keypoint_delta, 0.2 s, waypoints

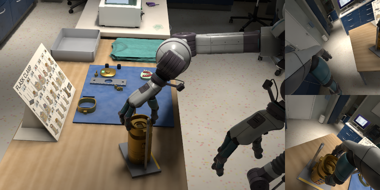R 25 829 1093, 0 100 0, -95 0 -32, 80, tips 21 7 153, 34 108 155, 9 108 155. L 301 697 757, -1 100 0, 91 1 41, 119, tips 22 14 152, 30 -130 154, 6 -130 154. Base. Camera 1019, 2 54 84, 100 -4 0

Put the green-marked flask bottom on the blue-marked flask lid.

R502504499483500497512500507t501522499i499489500m500488499 L500500500 B500500500
